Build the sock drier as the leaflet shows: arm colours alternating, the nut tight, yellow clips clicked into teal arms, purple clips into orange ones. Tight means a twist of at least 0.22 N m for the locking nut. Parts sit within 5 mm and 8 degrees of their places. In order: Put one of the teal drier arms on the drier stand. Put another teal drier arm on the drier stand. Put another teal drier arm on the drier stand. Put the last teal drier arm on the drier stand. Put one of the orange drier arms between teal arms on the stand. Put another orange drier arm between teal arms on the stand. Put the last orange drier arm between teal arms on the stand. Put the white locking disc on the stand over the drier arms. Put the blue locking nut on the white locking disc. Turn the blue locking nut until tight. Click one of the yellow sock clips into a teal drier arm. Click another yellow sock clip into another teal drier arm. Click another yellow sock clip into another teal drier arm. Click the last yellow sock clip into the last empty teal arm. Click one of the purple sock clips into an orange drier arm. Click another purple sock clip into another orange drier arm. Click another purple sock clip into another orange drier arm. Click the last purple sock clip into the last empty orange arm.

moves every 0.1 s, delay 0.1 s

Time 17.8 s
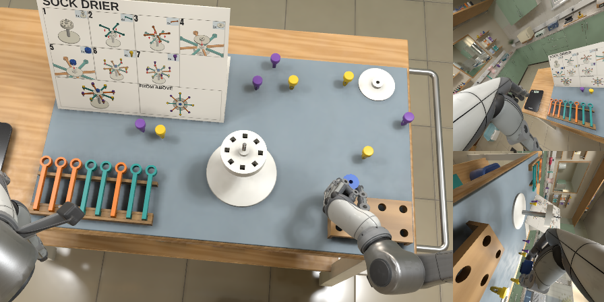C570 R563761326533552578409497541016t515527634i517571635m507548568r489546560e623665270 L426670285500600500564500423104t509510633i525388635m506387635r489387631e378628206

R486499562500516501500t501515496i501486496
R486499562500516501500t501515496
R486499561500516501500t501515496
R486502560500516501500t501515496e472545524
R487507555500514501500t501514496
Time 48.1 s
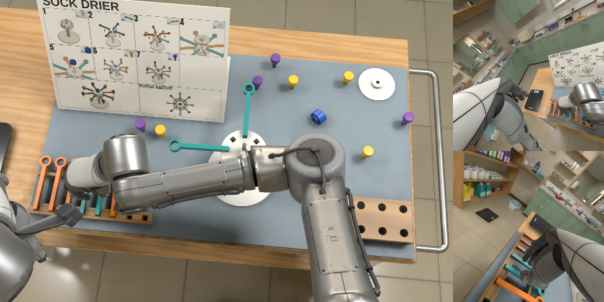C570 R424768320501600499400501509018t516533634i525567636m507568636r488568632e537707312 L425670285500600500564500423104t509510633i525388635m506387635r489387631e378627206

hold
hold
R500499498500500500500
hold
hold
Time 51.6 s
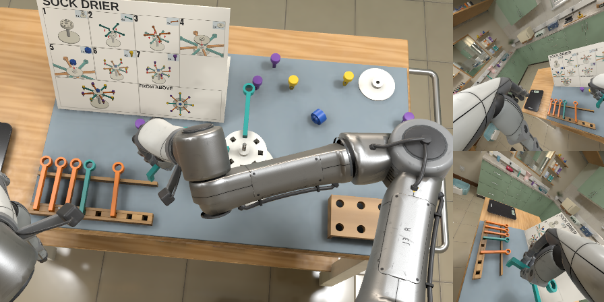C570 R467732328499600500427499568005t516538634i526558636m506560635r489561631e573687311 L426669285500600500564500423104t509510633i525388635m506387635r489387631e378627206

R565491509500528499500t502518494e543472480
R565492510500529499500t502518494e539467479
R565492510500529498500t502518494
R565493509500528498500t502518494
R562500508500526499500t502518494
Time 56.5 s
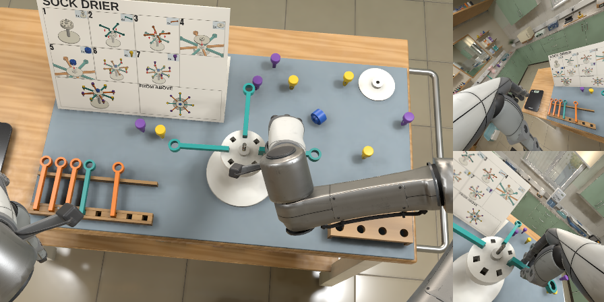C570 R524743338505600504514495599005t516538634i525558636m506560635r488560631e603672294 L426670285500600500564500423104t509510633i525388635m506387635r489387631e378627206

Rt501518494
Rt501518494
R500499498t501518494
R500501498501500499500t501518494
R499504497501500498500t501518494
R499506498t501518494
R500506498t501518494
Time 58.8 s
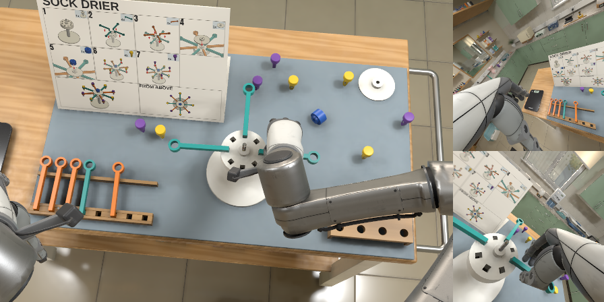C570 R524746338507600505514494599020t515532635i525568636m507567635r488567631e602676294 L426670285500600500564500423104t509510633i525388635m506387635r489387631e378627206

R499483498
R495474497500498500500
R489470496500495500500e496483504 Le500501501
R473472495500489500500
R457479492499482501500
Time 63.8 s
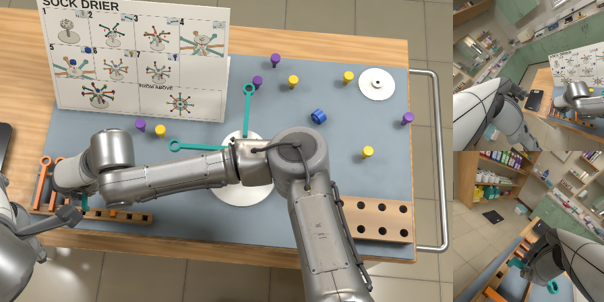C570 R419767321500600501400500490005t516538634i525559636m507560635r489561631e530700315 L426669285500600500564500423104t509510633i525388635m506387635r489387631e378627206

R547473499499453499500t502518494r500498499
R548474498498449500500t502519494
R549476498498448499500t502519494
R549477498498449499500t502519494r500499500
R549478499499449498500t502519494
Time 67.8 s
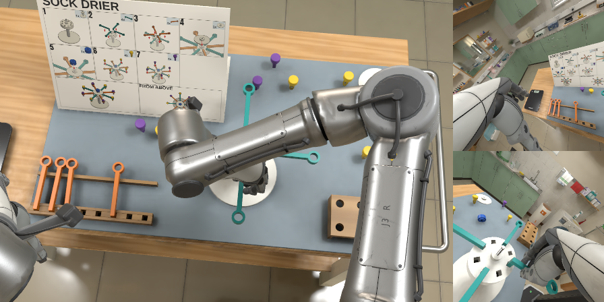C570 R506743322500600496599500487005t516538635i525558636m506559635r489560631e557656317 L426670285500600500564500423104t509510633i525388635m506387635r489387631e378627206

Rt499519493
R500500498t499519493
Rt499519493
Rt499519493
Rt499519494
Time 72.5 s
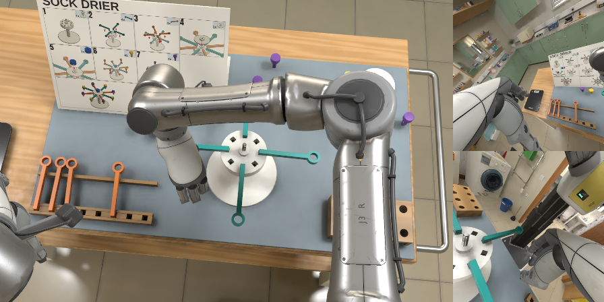C570 R480745321498600499535500406018t516534634i525568635m506567635r489568631e546665320 L426670285500600500564500423104t509510633i525388635m506387635r489387631e378627206

Re504531498
Re503532497
Re499524498
hold
hold
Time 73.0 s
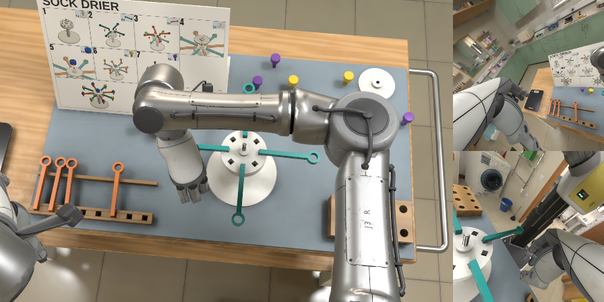C570 R480745321498600498534499406018t516534634i525568635m506567635r489568631e549679319 L426670285500600500564500423104t509510633i525388635m506387635r489387631e378627206

R499499498501500500500
hold
hold
R497500499500504500500
R492501499500510500500
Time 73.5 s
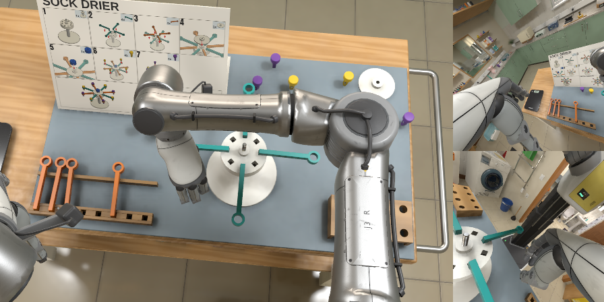C570 R480745321498600499534500406018t516534634i525568635m506567635r489568631e549679319 L426670285500600500564500423104t509510633i525388635m506387635r489387631e378627206

R484504498500519500500
R477507497500528500500
R472510497500535499500
R468512497500541500500
R465513497501544500500e504508498
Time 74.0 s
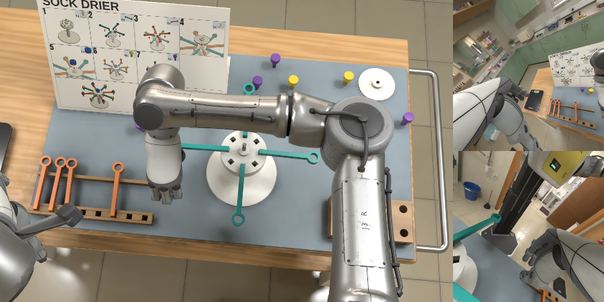C570 R469749321499600500487500401018t516534634i525568635m506567635r489568631e549682318 L426670285500600500564500423104t509510633i525388635m506387635r489387631e378627206

R464513497501545500500e505506498
R464514497501545501500e505507498
R464515497501545501500
R465516497501545501500
R465517497501543502500
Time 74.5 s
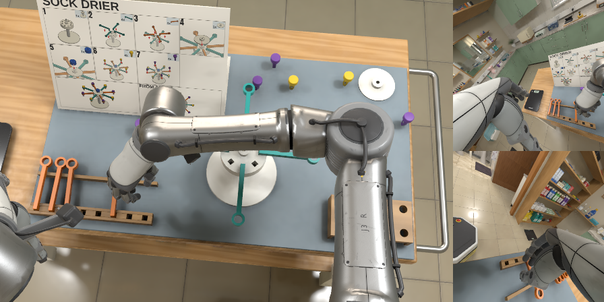C570 R449757321502600501418502443018t516534634i525568635m506567635r489568631e550686318 L426670285500600500564500423104t509510633i525388635m506387635r489387631e378627206

R468518496500538503500
R473517495500533503500
R479516496501526502500
R486515497501519501500
R491514498501512501500
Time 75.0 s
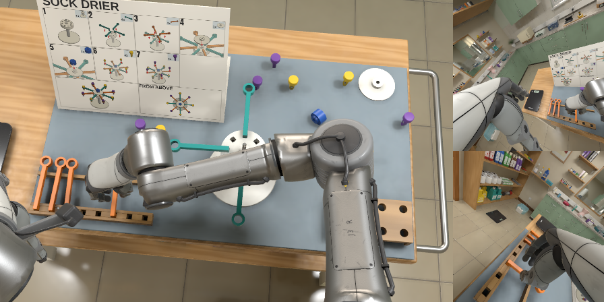C570 R435767320501600499400501499018t516534634i525568635m506567635r489568631e547697315 L426670285500600500564500423104t509510633i525388635m506387635r489387631e378627206

R495513498501507501500
R498509498
R500503498501501500500
hold
hold
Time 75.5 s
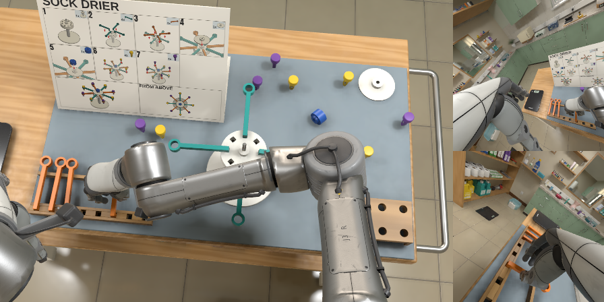C570 R433771320500600500400500509018t516534634i525568635m506567635r489568631e545704313 L426670285500600500564500423104t509510633i525388635m506387635r489387631e378627206

R499507499501498500500
R499515499501496501500
R499517499500497501500
R500515499500498500500
R500508499
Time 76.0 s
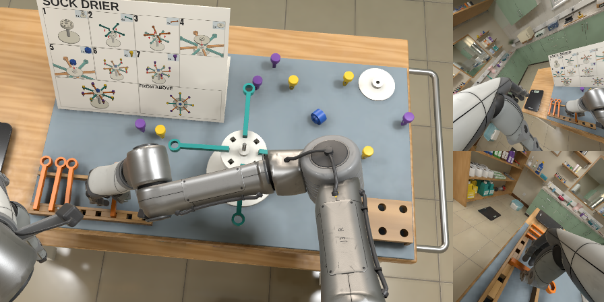C570 R433777320500600500400500505018t516534634i525568635m506567635r489568631e544707312 L426670285500600500564500423104t509510633i525388635m506387635r489387631e378627206

R500502498
hold
hold
R499501498500501500500t500502500i500499500m500498500r500499500
R499504499t501505500i500496500m500495500r500495500
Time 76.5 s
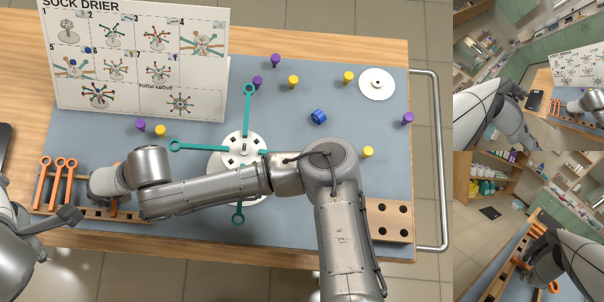C570 R433779320500600500400500504018t516534634i525568635m506567635r489568631e543708312 L426670285500600500564500423104t509510633i525388635m506387635r489387631e378627206

R499503499m500495500
Rt501504500i500496500m500495500r500495500
Rt501504500i500496500m500495500r500495500
R500497498t500499500i500496500m500497500r500495500
R500490498i500496500m500500499r500495500
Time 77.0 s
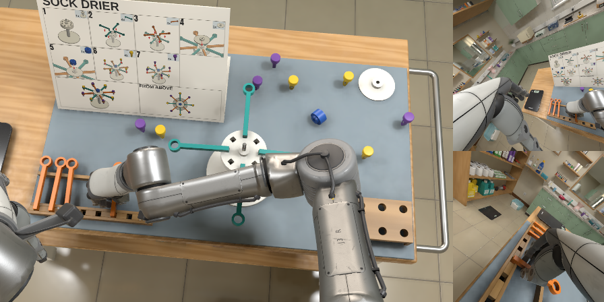C570 R432780320500600500400500505008t516538635i525562635m506561636r489561631e543709311 L426670285500600500564500423104t509510633i525388635m506387635r489387631e378627206

R500482499t500503499i499500500m500498499r500499500
R500475499t501511497i499498499m500497499r500499500
R501470499500499500500t502518495i499495498m500495499r500498499
R505459501500498500500t502519494i499491497m500494498r500497499
R510450504500496500500t502518494i499490496r500496499
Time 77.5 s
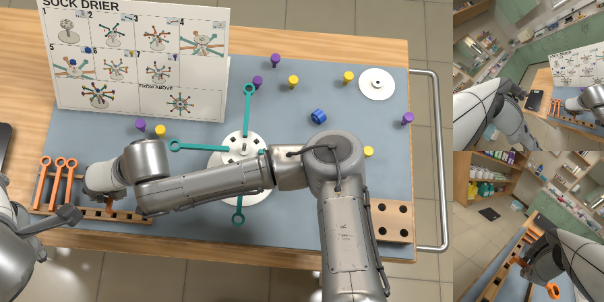C570 R433769320500600500400500504005t517539634i525562636m507560636r489559632e544704313 L426670285500600500564500423104t509510633i525388635m506387635r489387631e378627206

R521446509500492500500t501517494m499493497
R532447514500488499500t501517494i498490496
R542455520499484499500t501517494r500496498
R550464524499481499500t501517494m500494497
R554473527499480500500t501517494
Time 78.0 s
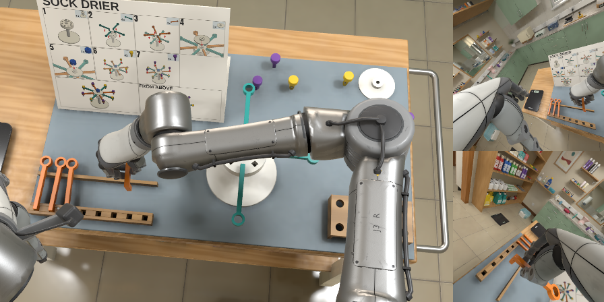C570 R449744328500600501401500484005t517539634i525561635m506559636r488557632e557682317 L426670285500600500564500423104t509510633i525388635m506387635r489387631e378627206

R556479528499479500500t501517494r500498499
R557484527499478499500t501518494
R558486528499478499500t501518494e513490496
R557490528499478499500t501517494i499491497
R554494526499480499500t501518494
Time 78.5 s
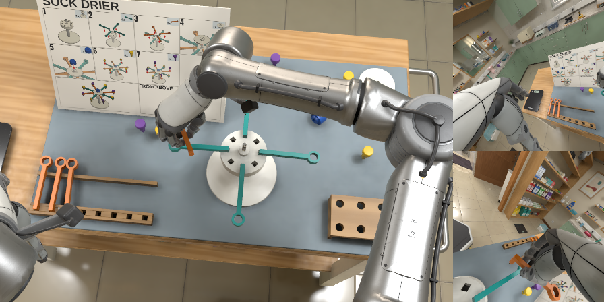C570 R479735344499600501415499447005t517539634i525561635m507559635r488557631e571671314 L426670285500600500564500423104t509510633i525388635m506387635r489387631e378627206

R543504520499484499500t501518494
R530512513500489499500t501517494
R516517506500494498500t501517494
R505517501t501517494
R500511499t501518494
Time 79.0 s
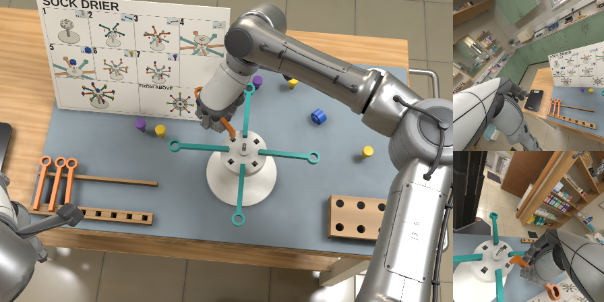C570 R496739352499600500428499430005t517539634i525561635m507559635r488557631e573673313 L426670285500600500564500423104t509510633i525388635m506387635r489387631e378627206

Rt501518494
Rt501517494
Rt501517494
Rt501517494
Rt501517494
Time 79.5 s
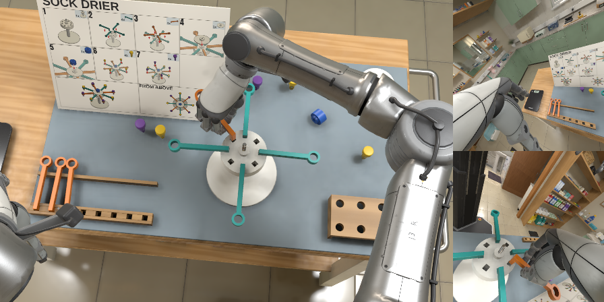C570 R496741352500600500428500430005t517539634i525561635m507559635r488557631e573674313 L426669285500600500564500423104t509510633i525388635m506387635r489387631e378627206

Rt501517494
Rt501517494
Rt500517494
Rt500517494
Rt500517494
Rt500517494
R500500498501498502500t500517494
R500501498501496503500t500517494
R501502498501496502500t500517494
R500502498t500517494
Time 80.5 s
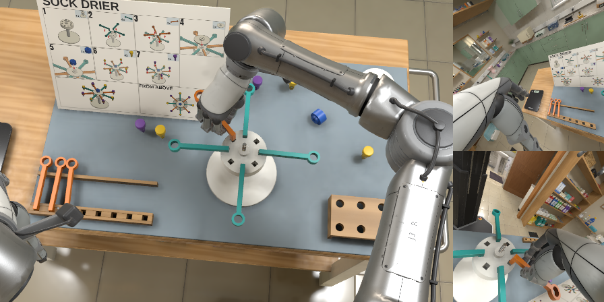C570 R495742352498600500430499428005t517539634i525561635m507559635r488557631e573675313 L426670285500600500564500423104t509510633i525388635m506387635r489387631e378627206

R500502498t500517494m499494497
R500502498t500517494
R500503498t500517494
R500503498t500517494
R500502498t500517494
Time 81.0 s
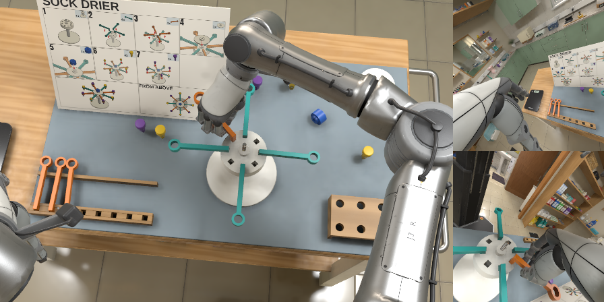C570 R496744352497600501432499427005t517539634i525561635m506559635r488557631e573676313 L426670285500600500564500423104t509510633i525388635m506387635r489387631e378627206

Rt500517494
Rt500517494
Rt500517494r501499500
Rt500517494
R500501498t499517494
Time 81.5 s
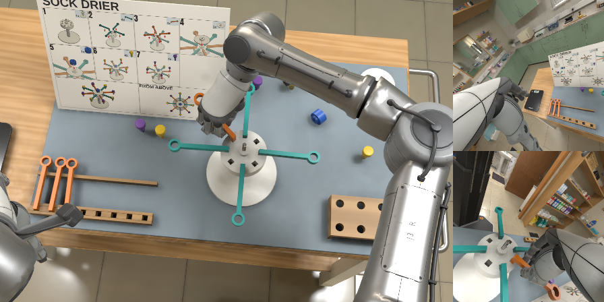C570 R496745352497600501432499427005t517539634i525561635m506559635r489558632e572676313 L426670285500600500564500423104t509510633i525388635m506387635r489387631e378627206

R500505498500501500500t499517494r500497499
R500507498t499517494e493502503
R500506499t499517494e494501502
Rt499517494e496502501
Rt499517494
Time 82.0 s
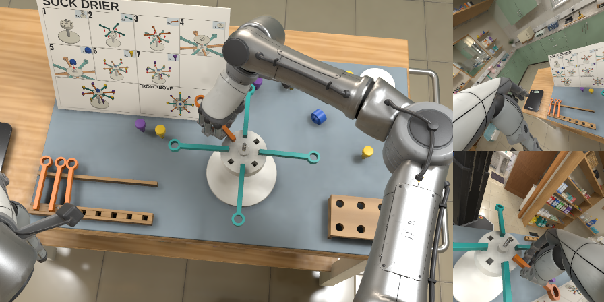C570 R496748352497600501431499428005t517539634i525561635m506559635r489557632e572677313 L426670285500600500564500423104t509510633i525388635m506387635r489387631e378627206

Rt499517494
R500499498t499517494m500493496
Rt499513496i499493498m500495498r500498499
Rt500504499i500498499m500498499r500499500
Rt500499500i500501500m500501500r500501500
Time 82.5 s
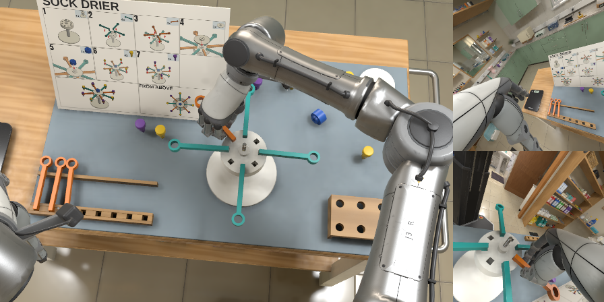C570 R496748352497600501431499428005t517539635i525561635m506559635r489557632e572677313 L426670285500600500564500423104t509510633i525388635m506387635r489387631e378627206

hold
Ri500501500m500501500r500501500
Rt500500499i500501500m500501500r500502500
Rt500498500i500503500m500503500r500503500
Rt499495500i500506500m500506500r500507500
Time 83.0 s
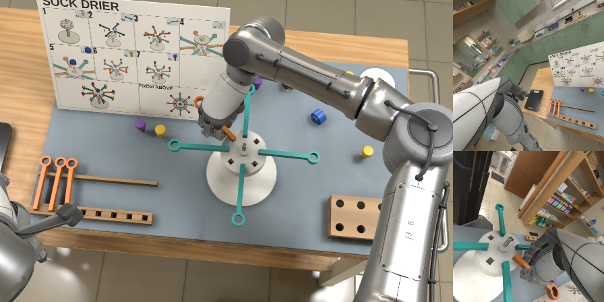C570 R496748352497600501431499428009t516537634i525563635m506561635r489559632e572677313 L426670285500600500564500423104t509510633i525388635m506387635r489387631e378627206

Rt499496500i500504500r500508500
Rt500499500
R500497498
R500491498
R499484498
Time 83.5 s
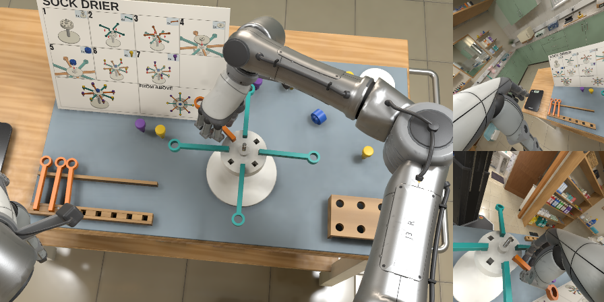C570 R496747352497600501431499428017t516534634i525568635m506567636r489568632e572677313 L426670285500600500564500423104t509510633i525388635m506387635r489387631e378627206

R493478496500502500500r500500499
R485475493500504499500
R469479488500508499500
R455487484500513500500
R446496481500516500500
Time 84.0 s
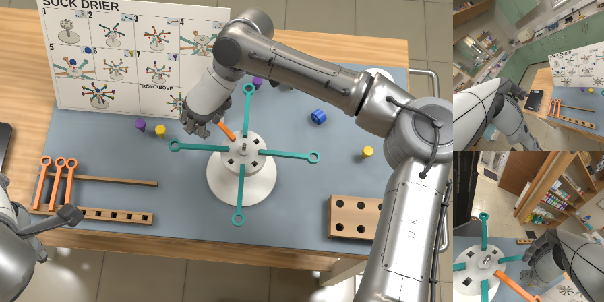C570 R486737349498600501425499434017t516534634i525568635m506567636r489568631e571673314 L426669285500600500564500423104t509510633i525388635m506387635r489387631e378627206

R443502479500516500500e475506508
R442506479500516500500e472506508
R443508479501517501500e472509507
R443510479501517501500e470512506
R443511479500516501500e464512506
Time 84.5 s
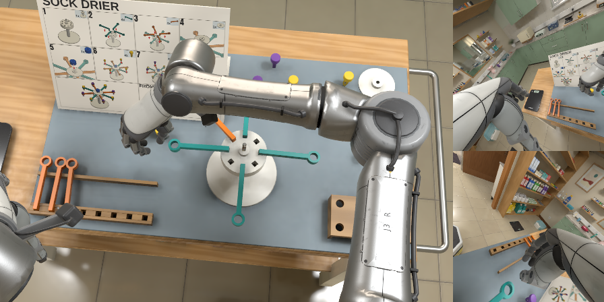C570 R456740339500600501408500460017t516534634i525568635m506567636r489568631e559676317 L425670285500600500564500423104t509510633i525388635m506387635r489387631e378627206

R443513479500516501500
R443514479501516501500
R444517479501516501500
R446521480501516501500
R449528481501515501500
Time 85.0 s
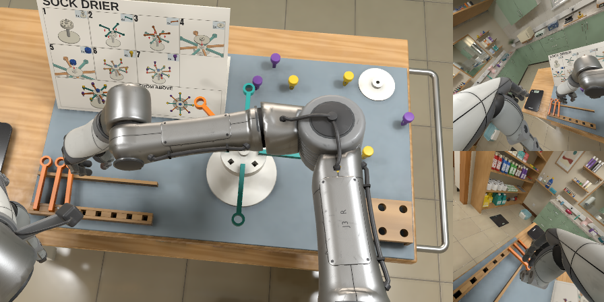C570 R426748329500600500401500488017t516534634i525568635m506567636r489568631e539683319 L425670285500600500564500423104t509510633i525388635m506387635r489387631e378627206

R454534482501514501500
R464539486501511501500
R476541490501507501500
R488534494
R496523497
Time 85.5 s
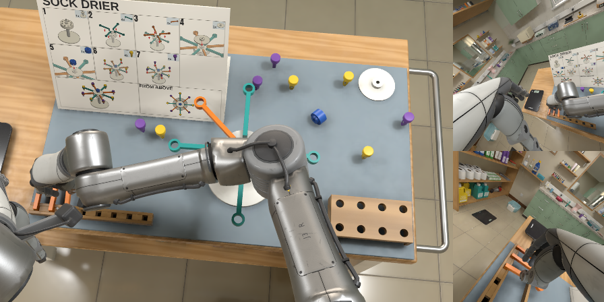C570 R407767322500600499400501507017t516534634i525568635m506567636r489568631e519699314 L425670285500600500564500423104t509510633i525388635m506387635r489387631e378627206

R500512499501501501500
R501504499501501500500
hold
hold
hold
R500507499500497500500
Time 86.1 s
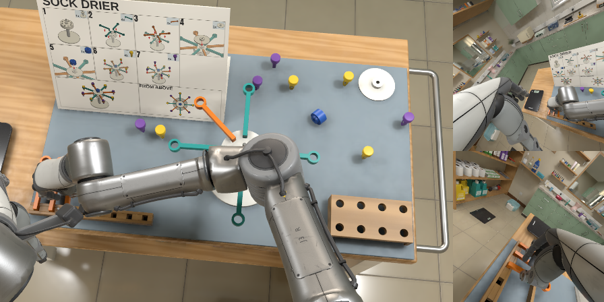C570 R406771322500600500400500508017t516534634i525568635m506567636r489568631e518703312 L425670285500600500564500423104t509510633i525388635m506387635r489387631e378627206

R499515500500494500500
R499517500500495500500
R500514500501497500500
R500508499
Rm501501500
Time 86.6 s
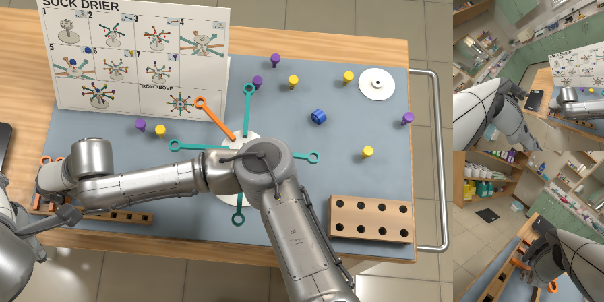C570 R406778322500600500400500502017t516534634i525568635m506566635r489568631e515705310 L425670285500600500564500423104t509510633i525388635m506387635r489387631e378627206

hold
Rm501503501
Rt500502500i500498500m500500501r500499500
R500503498500501500500t501505500i500495500m500497501r500496500
R500505498t501505500i500495500m500496501
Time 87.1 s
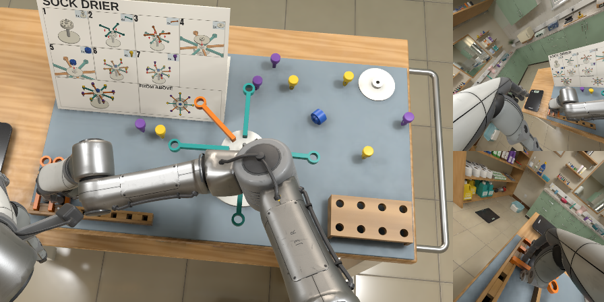C570 R406779322500600501400500501014t516535634i525567636m507565635r489567631e515706310 L426670285500600500564500423104t509510633i525388635m506387635r489387631e378627206

Rt501505500i500494500m500496501r500496500
R501506499t500501500i500494500m500496500r500496500
Ri500494500m500501500r500496500
R502504499t501504499i499499500m500499500r500495500
R503497499t501512497i499497498m500499500r500494500e497493502
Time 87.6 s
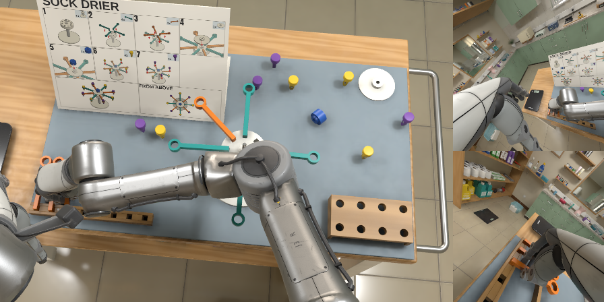C570 R405779322498600501400498502007t516536635i526559636m507560635r489561631e515706310 L426669284500600500564500423104t509510633i525388635m506387635r489387631e378627206

R502487499t502518494i498494497m500497499r500498500
R502477499t502520493i498490496m500495498r500498499
R505470498t502519493r500497499
R517464502500503500500t502517494i498489496r500496498
R531461505499506500500t501517494
